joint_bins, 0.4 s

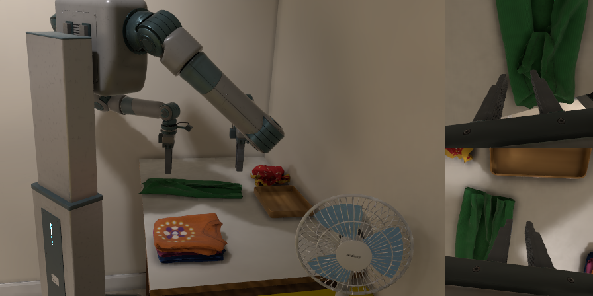R joints 31 42 -52 112 49 -96 97, 486 -255 932, 0 0 -100, -70 -72 0, 24. L joints 34 25 -77 108 39 -92 29, 406 67 849, 0 0 -100, -74 -68 0, 44. Torso joints 937. Base. Camera -802 -1210 1539, 74 60 -32, 64 -76 5

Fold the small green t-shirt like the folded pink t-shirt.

128 128 128 128 128 128 128 48 127 127 127 126 127 129 126 87 128 128 128 128
